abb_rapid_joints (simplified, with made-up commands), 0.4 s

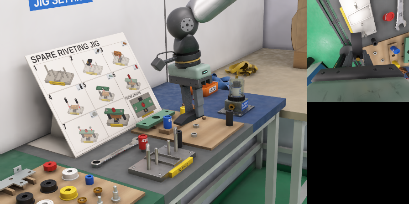R joints -42 35 7 87 -3 64 -23, 416 400 124, -9 -6 -99, 95 -31 -7, 30. Torso joints 514. Camera -113 1349 495, 54 -78 -30, -83 -56 -4
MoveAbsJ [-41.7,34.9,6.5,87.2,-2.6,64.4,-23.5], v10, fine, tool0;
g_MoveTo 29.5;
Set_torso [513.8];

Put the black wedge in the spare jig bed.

MoveAbsJ [-47.9,36.1,-0.2,81.8,5.6,61.4,12.4], v150, fine, tool0;
g_MoveTo 19.5;
